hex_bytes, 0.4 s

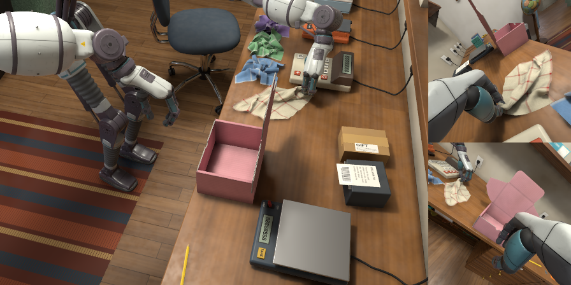R -159 803 813, 0 100 -8, 97 -2 -25, 32, tips 21 32 153, 30 84 154, 5 84 155. L 344 946 1100, 0 100 0, 24 0 97, 0, tips 17 -53 151, 30 -65 154, 6 -67 154. Base. Camera 1743, 0 75 66, 100 0 0

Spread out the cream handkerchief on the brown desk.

7547C18CA812857968BB1800800800800800800800800800800800800800800800FFF800800800800800800800800800800800800
